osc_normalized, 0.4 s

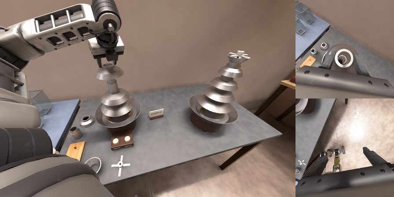R 387 -309 362, 0 0 -100, 0 -100 0, 110. L 401 433 428, 27 59 -76, 91 -41 0, 55. Base. Head 31 38. Camera 114 45 573, 67 41 -61, 52 -85 0

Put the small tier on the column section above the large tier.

[0.000, 0.000, 0.000, 0.000, 0.000, 0.000, -1.00, -0.004, -0.009, -0.024, 0.000, 0.005, 0.013, 0.18, 0.000, 0.000, 0.000, 0.000, 0.000]
